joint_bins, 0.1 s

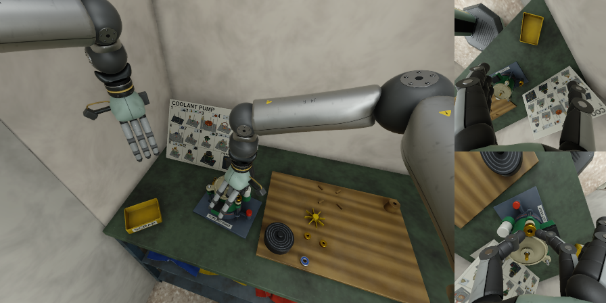R joints 98 16 -111 96 -69 6 39, 509 -46 1038, 0 1 -100, -66 75 1, 15, tips 0 -17 144, 23 102 129, 0 16 147, -23 99 132. L joints 126 31 -126 88 -76 31 -9, 587 246 1226, -1 0 -100, 87 49 0, 126, tips 0 76 145, 23 -74 147, 0 -74 147, -23 -74 147. Torso joints 888. Base. Head -1 45. Camera 138 0 1617, 70 -1 -71, -2 -100 0

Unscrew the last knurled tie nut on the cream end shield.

131 128 126 130 129 130 172 32 128 128 128 128 128 128 128 128 128 128 128 128 129 128 128 128 127 129 127 255 128 128 128 128 128 128 128 128 128 128 128 128 125 128 128 128 128 128
